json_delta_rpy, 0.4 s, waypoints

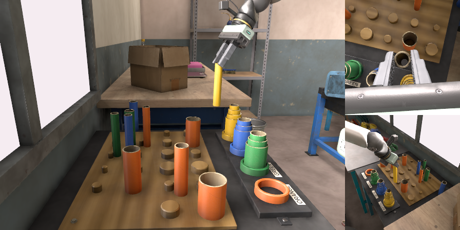R 541 -119 282, 52 16 -84, 31 -95 1, 23. Base. Camera 723 696 363, -4 -95 -30, -100 4 0

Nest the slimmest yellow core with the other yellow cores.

{"arm": {"position": {"x": -68.9, "y": -36.9, "z": 0.4}, "rotation": {"roll": 0.1, "pitch": 0.3, "yaw": 2.0}, "grip": 0.20}, "base": {"forward": 0.0, "left": 0.1, "turn_left": 0.0}}
